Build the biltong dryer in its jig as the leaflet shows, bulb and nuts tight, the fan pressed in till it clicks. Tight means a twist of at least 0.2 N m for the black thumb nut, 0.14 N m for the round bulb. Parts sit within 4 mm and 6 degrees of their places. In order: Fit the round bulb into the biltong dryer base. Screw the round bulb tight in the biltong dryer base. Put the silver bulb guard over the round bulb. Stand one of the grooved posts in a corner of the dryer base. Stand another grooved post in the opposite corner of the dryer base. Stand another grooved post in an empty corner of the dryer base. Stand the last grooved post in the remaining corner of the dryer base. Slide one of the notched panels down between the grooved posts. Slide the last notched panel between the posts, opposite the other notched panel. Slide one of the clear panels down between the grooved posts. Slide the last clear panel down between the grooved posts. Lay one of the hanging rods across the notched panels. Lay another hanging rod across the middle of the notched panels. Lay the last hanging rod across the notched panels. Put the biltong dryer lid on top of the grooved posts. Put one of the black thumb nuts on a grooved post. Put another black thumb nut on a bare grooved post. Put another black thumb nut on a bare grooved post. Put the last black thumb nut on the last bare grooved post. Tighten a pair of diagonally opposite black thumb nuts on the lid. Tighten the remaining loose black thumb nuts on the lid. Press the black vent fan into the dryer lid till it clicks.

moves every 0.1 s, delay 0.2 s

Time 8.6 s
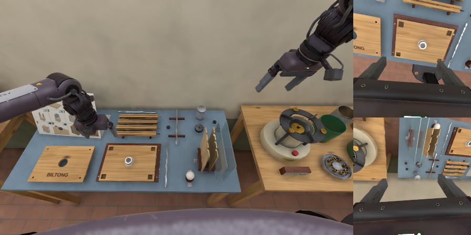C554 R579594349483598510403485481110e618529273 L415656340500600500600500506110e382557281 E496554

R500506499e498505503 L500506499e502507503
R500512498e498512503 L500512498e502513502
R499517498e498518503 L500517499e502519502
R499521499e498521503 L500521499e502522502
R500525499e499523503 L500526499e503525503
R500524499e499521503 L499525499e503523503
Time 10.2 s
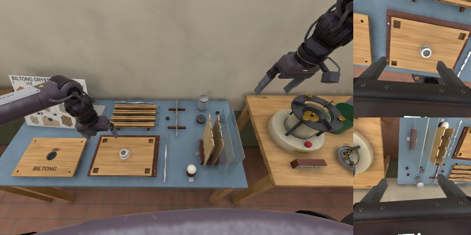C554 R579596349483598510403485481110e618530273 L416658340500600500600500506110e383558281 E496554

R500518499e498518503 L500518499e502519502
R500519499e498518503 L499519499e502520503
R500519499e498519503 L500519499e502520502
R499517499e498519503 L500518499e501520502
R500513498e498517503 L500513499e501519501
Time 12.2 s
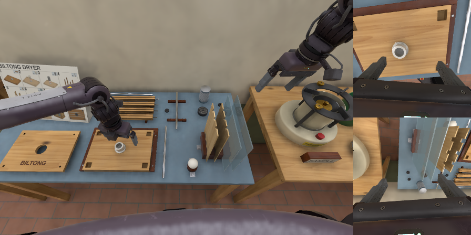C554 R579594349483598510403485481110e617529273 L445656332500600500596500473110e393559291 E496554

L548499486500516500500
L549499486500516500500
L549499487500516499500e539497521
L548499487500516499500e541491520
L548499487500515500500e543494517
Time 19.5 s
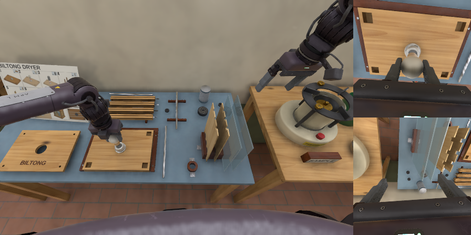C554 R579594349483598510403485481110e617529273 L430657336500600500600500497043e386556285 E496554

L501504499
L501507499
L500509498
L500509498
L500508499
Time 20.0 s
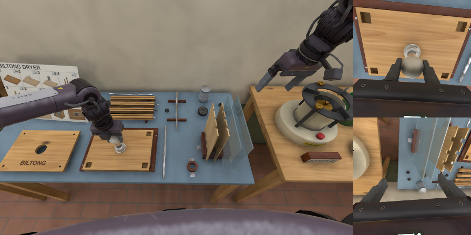C554 R579594349483598510403485481110e617529273 L431660336500600500600500497043e387558286 E496554

L499507499
L499506499
hold
hold
hold
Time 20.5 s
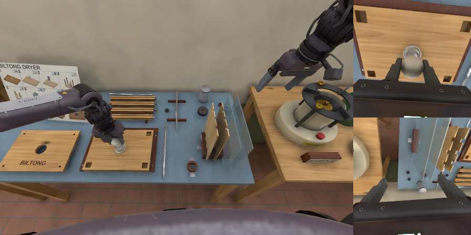C554 R579594349483598510403485481110e617529273 L430664336500600500600500497043e387560286 E496554

hold
hold
L499499498
hold
hold
L500499499
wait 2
L500501499
L500503499500503500500
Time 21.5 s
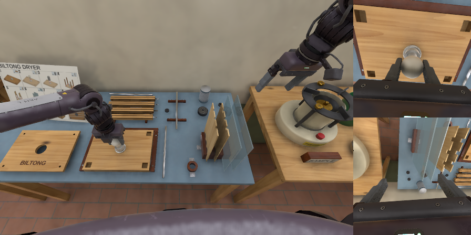C554 R579594349483598510403485481110e617529273 L430664335500600500600500497043e387559286 E496554

L499503499500522500500
L500501499500542500500e504493505
L500501499500551500500
L500501499500553500500e505491506
L500501499500554500500
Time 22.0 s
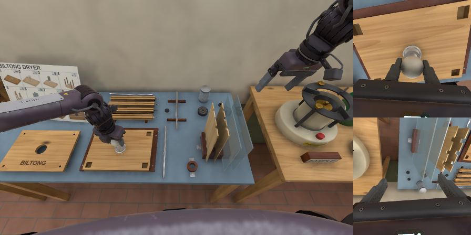C554 R579594349483598510403485481110e617529273 L430665336500600500590500457043e388558288 E496554

L500501499500553500500e506490507
L500501499500553500500
L500501499500553500500e507489507
L500501499500553500500
Re498499503 L500501499499553500500e504497504
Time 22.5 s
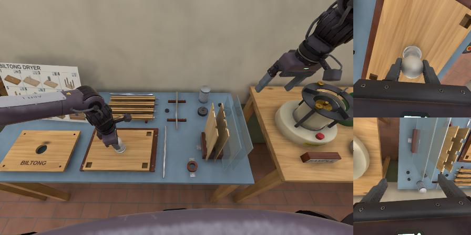C554 R579594349483598510403485481110e617529273 L430665336500600500511500401043e390552290 E496554

Re498498503 L500501499499553500500e502503501
L500501498500553500500
L500501498500553500500e503500503
Re498499503 L500501499499553500500e503502502
Re498499503 L500501499499553500500e501505501
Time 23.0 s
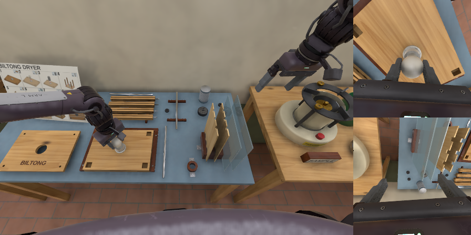C554 R579594349483598510403485481110e617529273 L431665336500600500422500438043e391550291 E496554

L499501499500553500500
L499501499500553500500e503501503
Re498500504 L500501499500553500500e502502502
Re499500503 L499501499500553500500e501503501
L499501499500553500500
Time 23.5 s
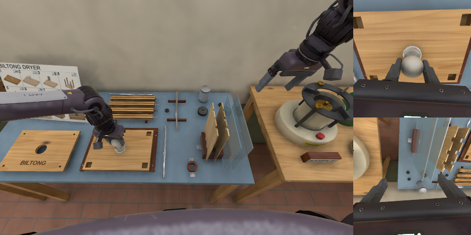C554 R579594349483598510403485481110e617529273 L430665336500600500406500533043e391550291 E496554

Re498499503 L499501499500553500500e502501502
Re498499503 L500501499500553500500e500504500
L499501499500552499500
L499501499500553499500
L500501499500553500500
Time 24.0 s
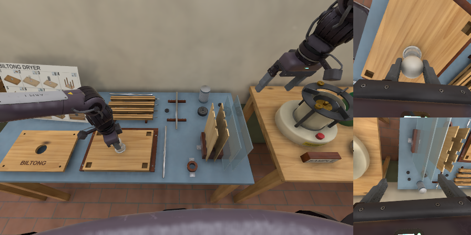C554 R579594349483598510403485481110e617529273 L430665336500600500477500597043e391550291 E496554

L499501499500549500513
L499501499500530500500
L499501499500511500500
hold
hold
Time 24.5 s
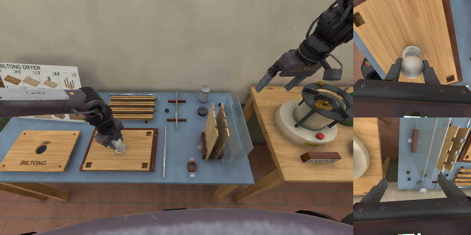C554 R579594349483598510403485481110e617529273 L430666336500600500552500586043e394546293 E496554

L500500499
hold
R500499498
hold
hold
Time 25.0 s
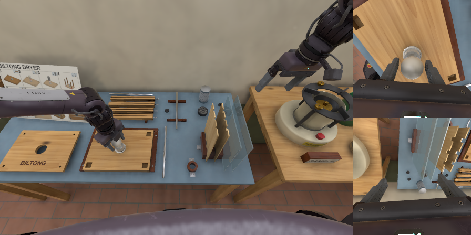C554 R579594349483598510403485481110e617529273 L430666335500600500552500585056e394546293 E496554

hold
L499499499500478500500
L499499499500456500500
L499500499500449500500
L500500499500449500500
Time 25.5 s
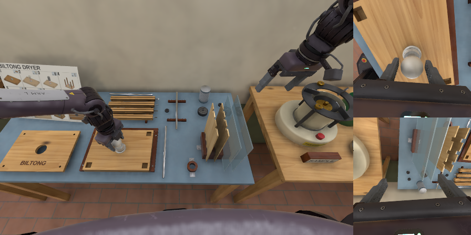C554 R579594349483598510403485481110e617529273 L430666335500600500532500595056e393547292 E496554

L500500499500448500500
L499499499500448501500
L499499499500449501500
L500500499500449500500
L500500499501448500500
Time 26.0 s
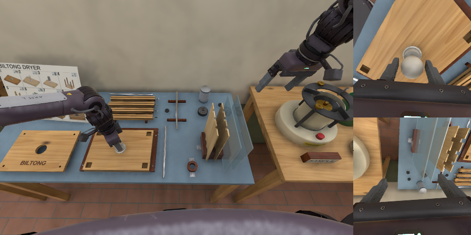C554 R579594349483598510403485481110e617529273 L430666335500600499431500573056e390555289 E496554

L499499499501448500500
L499499499500449500500e500507499
L500500499500449500500
L501499499500449500500
L499500498500448500500
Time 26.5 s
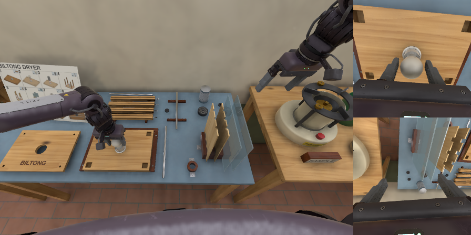C554 R579594349483598510403485481110e618529273 L430666335500600500400500493056e388559287 E496554

L499500499500448500500
L499500499500449500500
L500499499500449500500e502506500
L500499499500448500500
L500499500500448500500
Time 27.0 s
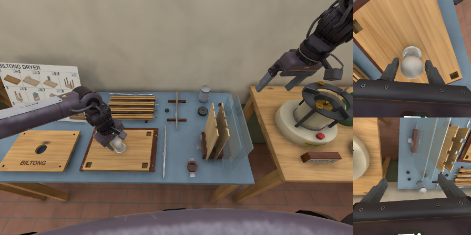C554 R579594349483598510403485481110e618529273 L430666335500600500459500409056e387565284 E496554

L499500498500449500500
L500500499500449500500
L500500499500449500500
L500499499500449500500e503506501
L500499499500448500500
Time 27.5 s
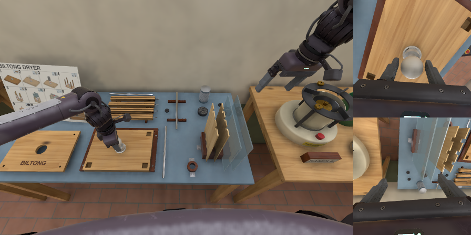C554 R579594349483598510403485481110e618529273 L430666335500600500553500415056e387570282 E496554

L500499499500448500500
L499500499499449500500
L500500499500449500500
L500500499500449500500e502506500
L500499499500448500500
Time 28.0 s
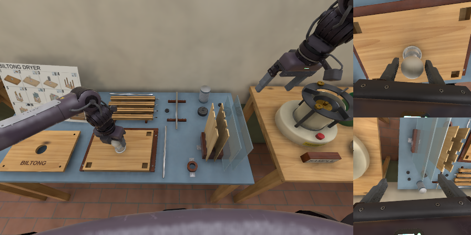C554 R579594349483598510403485481110e617529273 L430666336500600500599500487056e387573281 E496554

L499498499500452500500
L499500498500470500500
L499500499
hold
L500499499500500500495
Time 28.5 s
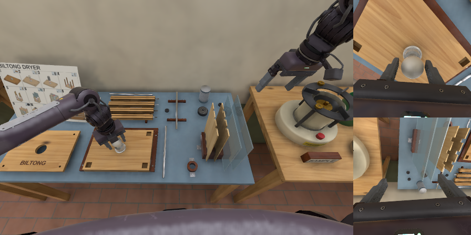C554 R579594349483598510403485481110e617529273 L430666335500600500581500559056e387576280 E496554

hold
hold
hold
hold
L500500499500500500495
hold
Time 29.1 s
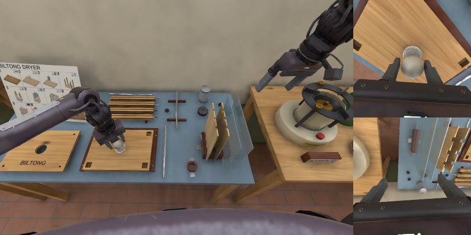C554 R579594349483598510403485481110e617529273 L430666335500600499581500559051e387576280 E496554

L500499499500500500495
L499499499
L499499499501500500495
hold
hold
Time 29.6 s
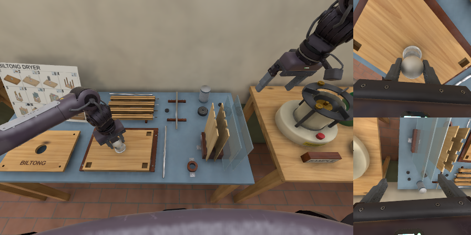C554 R579594349483598510403485481110e617529273 L430666335500600500581500559043e387576280 E496554

L499499499500504500500
L499499499500522500500
L499499499500541500500
L500499499500550500500e501491506
L500499499500551500500
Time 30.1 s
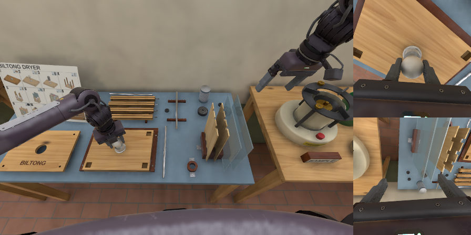C554 R579594349483598510403485481110e617529273 L430666335500600500595500530043e387575280 E496554

L500499499500552499500
L500499499500552499500
L500499499500551500500
L500499499500552500500e502491506
L500499499499552500500
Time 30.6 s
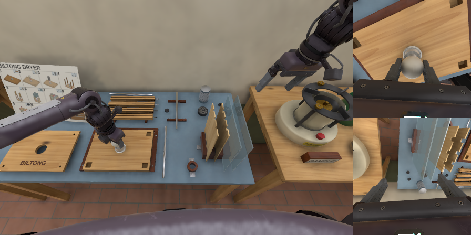C554 R579594349483598510403485481110e617529273 L430666335500600500578500438043e387571282 E496554

L500498499499551500500
L500498499500551499500
L500498499500552499500
L500498499499552500500e503490507
L500498499500552500500
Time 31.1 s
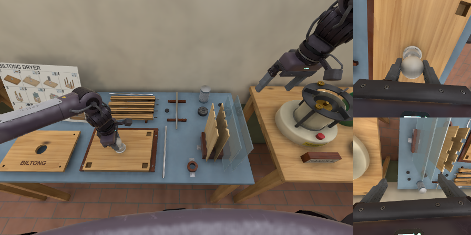C554 R579594349483598510403485481110e618529273 L430666335500600500502500400043e387568283 E496554

L500498498500551500500
L500498498500551500500
L500498498500552500500
L500498498500552500500e505489508
L500498498500551500500
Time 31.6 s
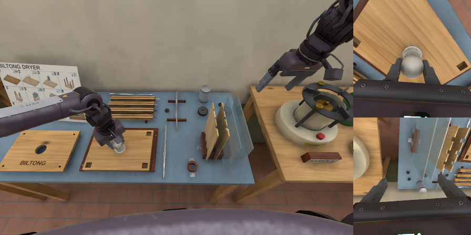C554 R579594349483598510403485481110e618529273 L431666335500600500412500452043e387563285 E496554

L500498499500551500500
L500498499500552500500
L499498499500552500500
L499498499500551500500
L499498499500551500500e506488507
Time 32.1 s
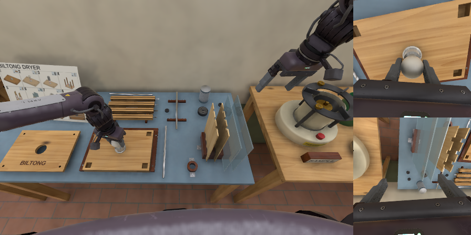C554 R579594349483598510403485481110e618529273 L431666335500600500411500546043e389557288 E496554

L499498499500552500500
L499498499500552500500
L499498499500552500500
L499498499500552500500
L499498499500551500500
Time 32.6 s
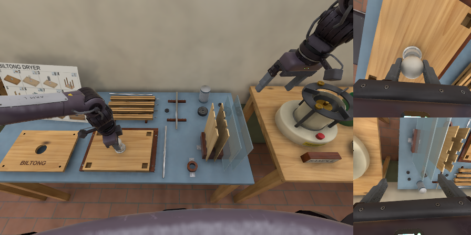C554 R579594349483598510403485481110e617529273 L431667335500600500489500599043e391552291 E496554

L499498499500548500513e510487508
L499498499500530500500
hold
L499498499500501500500
hold
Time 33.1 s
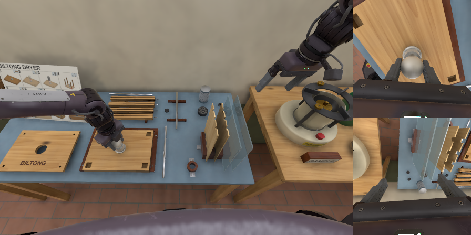C554 R579594349483598510403485481110e617529273 L430666335500600500552500585056e394547293 E496554

hold
L500500499
hold
L500500499
L500500499
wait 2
L500500499500478500500
L500500499500457500500
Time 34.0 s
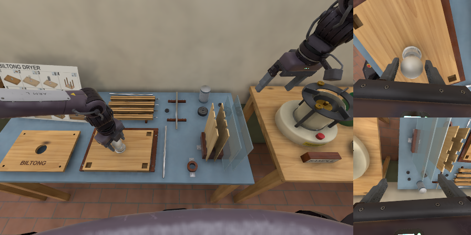C554 R579594349483598510403485481110e617529273 L431667335500600500552500585056e394547293 E496554

L499499499500449500500
L499499499500449500500
L499500499500449500500
L499500499500448500500
L500499499500448500500
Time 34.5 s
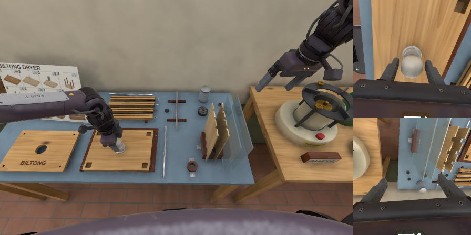C554 R579594349483598510403485481110e617529273 L431667335500600499474501597056e391553290 E496554

L500499499500449500500
L499499499501449501500e499508498
L499500499500448501500
L500499499500448500500
L500500498500449500500
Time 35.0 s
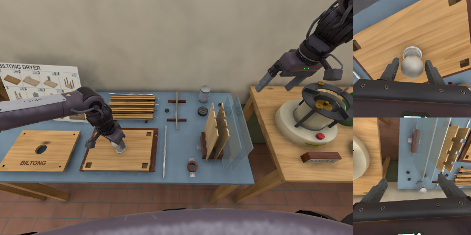C554 R579594349483598510403485481110e618529273 L431666335500600500405500532056e389559288 E496554

L500500499500449500500
L499499499500448500500e501508499
L500499499500449500500
L500499499500449501500
L500500499500449501500
